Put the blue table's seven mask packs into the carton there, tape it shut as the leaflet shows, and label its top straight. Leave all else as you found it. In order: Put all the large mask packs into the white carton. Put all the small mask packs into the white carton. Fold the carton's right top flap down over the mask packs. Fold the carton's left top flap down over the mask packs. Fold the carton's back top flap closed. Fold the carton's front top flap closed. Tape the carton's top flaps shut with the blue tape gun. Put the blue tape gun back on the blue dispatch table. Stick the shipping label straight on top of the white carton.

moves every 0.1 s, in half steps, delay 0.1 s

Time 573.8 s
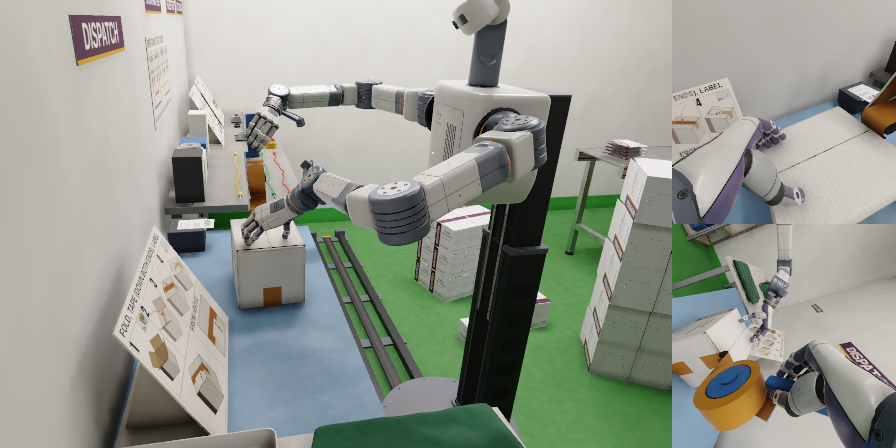C523 R446590608451576457534471411016t518531625i521563626m504560626r487556621l473556609e531558682 L460630538484590540598509520078t515500624i521407625m504406625r487406621l472405607e530579450

R508478458524500507500
R508478458524500505500t499531487
R508478458524500505500
R508478458522500507500 Lt499502500
R508478458522500507500e479466483
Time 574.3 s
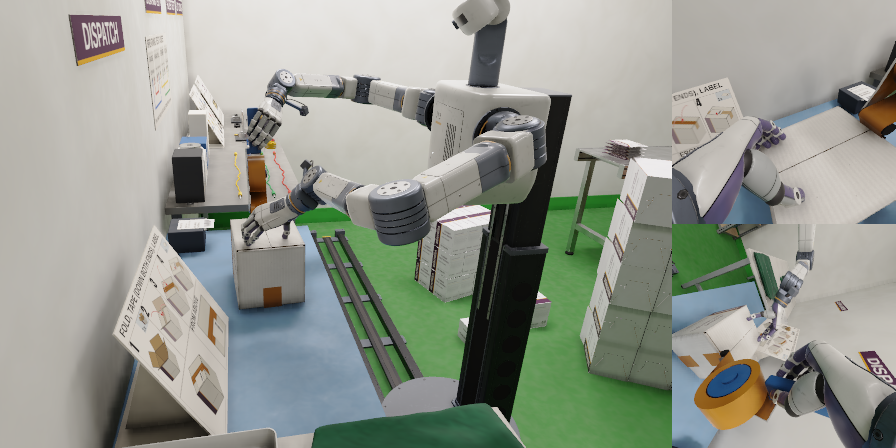C523 R448585598447580473535492407016t518531625i521563626m504560626r487556621l473556609e527553679 L460630538484590540598509520078t515500624i521407625m504406625r487406621l472405607e530579450

R508478460524500507500e475466479
R508478460524500507500
R505486472516500505500t498531487r501495498
R501494486508500502500 Lt498502500
Lr497497500
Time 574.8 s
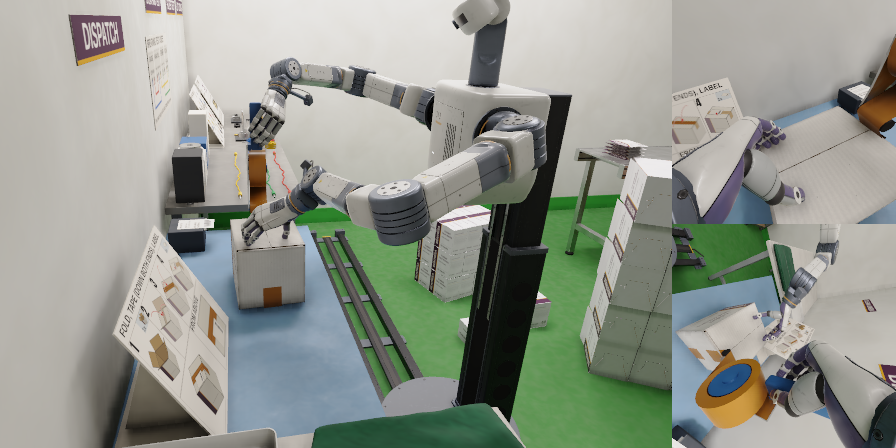C523 R450580590442581487535510407016t518531625i521564626m504560626r488555621l473556609e523547675 L460630538484590541598509520078t515499624i521407625m504406625r488406621l472405607e530579450

L498520498
hold
R500498492504500502500t497531487
R503498476512500503500
R508498460520500505500 Lt498503500
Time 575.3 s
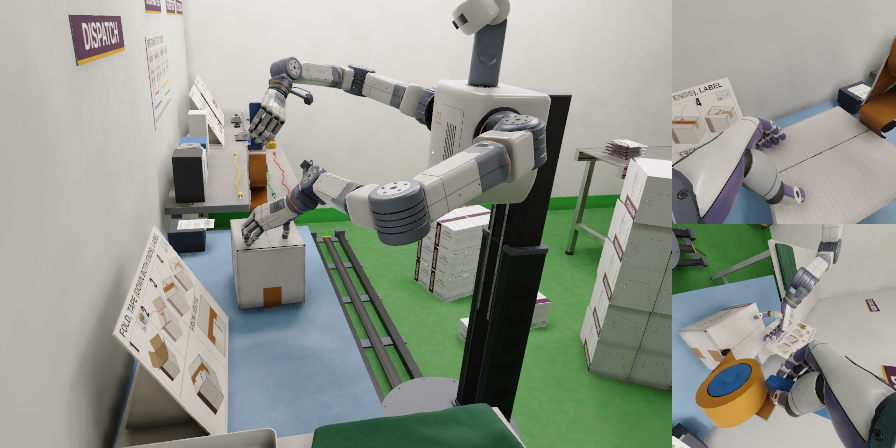C523 R451580590442581488535512407016t517531625i521563626m504560626r488556621l473556609e521546674 L460630538484590541598508520077t515499625i521407625m504406625r488406621l472405607e530578449

R510500451524500505500
R512500451524500507500
R512500451524500507500 Lt498503499r497498501
R512498453524500507500t496531487m501493497r501496498
R512500453524500507500e468460449
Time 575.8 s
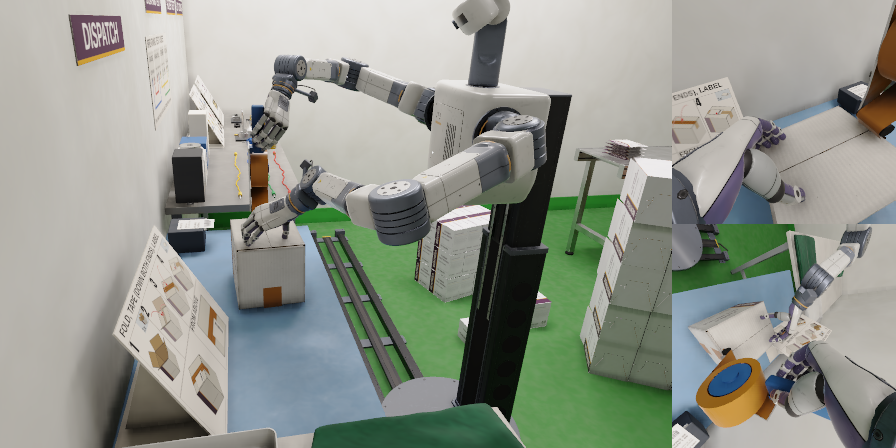C523 R454580579438579504534531411016t517531625i521564626m504560626r488556621l473556609e513539665 L460630538484590540598508520078t515499625i521407625m504406625r488406622l472405607e530578450

R510506455522500505500
R506512462516500503500 Lt497503499
R504518468510500502500
R505520472508500502500 Lr497498500
R505518476506500502500 Lt497503500
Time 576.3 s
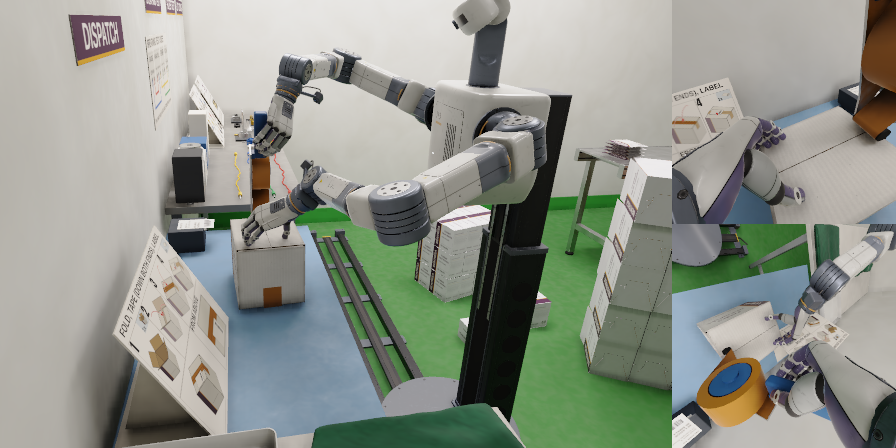C523 R456582570436575515533544416016t517531625i521563626m504560626r488556621l473556609e507534655 L460630538484590540598509520078t515500624i521407625m504406625r488406622l472405607e530579450

R503512484504500502500
Rt495531487r500496498
R496504500502500500500
hold
Lr497499500
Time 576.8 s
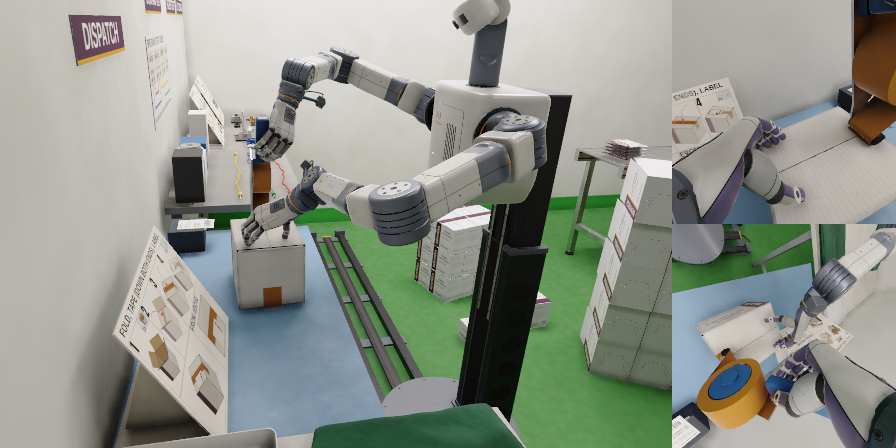C523 R457584568435574517532547417016t515530625i521563626m504560626r488557621l473556609e506534653 L460630538484590540598508520077t515499625i521407625m504406625r488406622l472405607e530579450

R494504504
R492508508
R494510504
R498510490502500500500 L500518498t497507499i500497500m500497500r497496500l500498499
R501510476504500500500 L520500501496500498500
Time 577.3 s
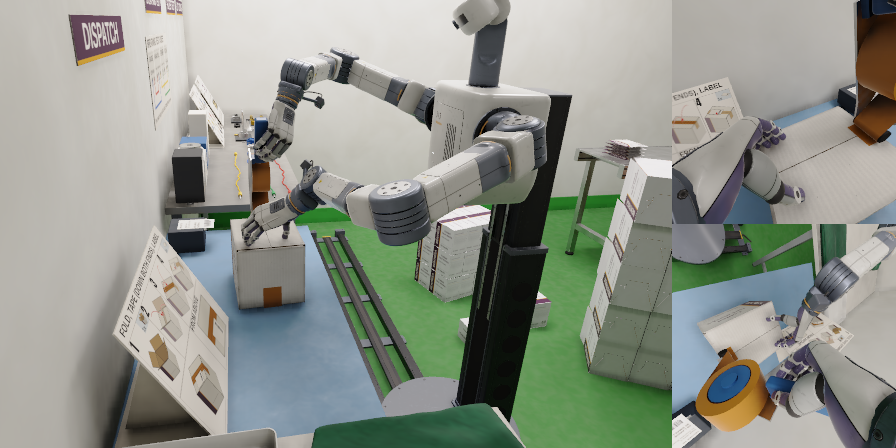C523 R456585568435574517532547417016t514530625i521562625m504560626r487558621l473556609e506534654 L460630538484590541598508520078t515499625i521407625m504406625r487406621l472405607e530579450

R504508466t499531487i499484495r501495498 L548478508492500500500t497508499m500498500r497496500
R506506462 L571472519482500507500t497505499
R510504461502500500500 L583480528475500515500t501499500r502501500e483494523
R512502463 L580500530471504521500t502497501e479502531
R510502465e488486469 L563508525475506525500t502497501r502502500
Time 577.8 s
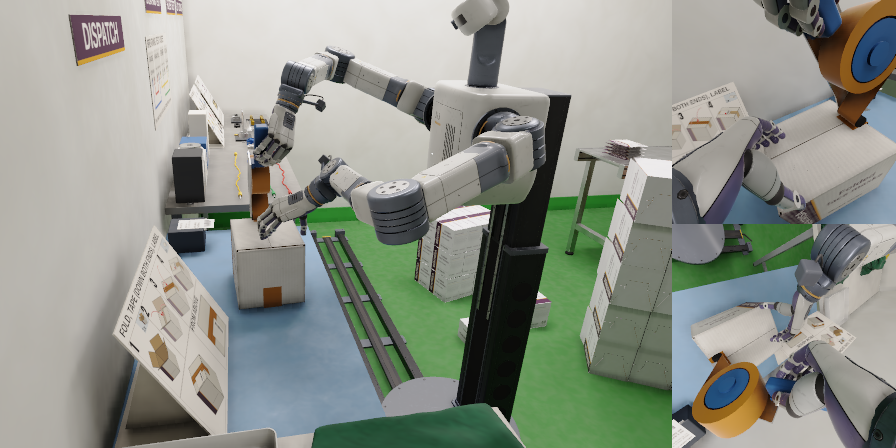C523 R458586560435573519532549419016t513530625i521562626m504561626r488559621l472558609e502532646 L475626541479593529597517518086t513505624i521404625m504404625r486402621l473405607e528578452

R508502464500500500500 L543516516479510527500
R508502462 L528520509481512531500t501499500
R510502461500500500500 L520522505484514533500
R510502461500500500500t501532487 L520524505486514533500
R510502461 L518524505486514533500e502520508
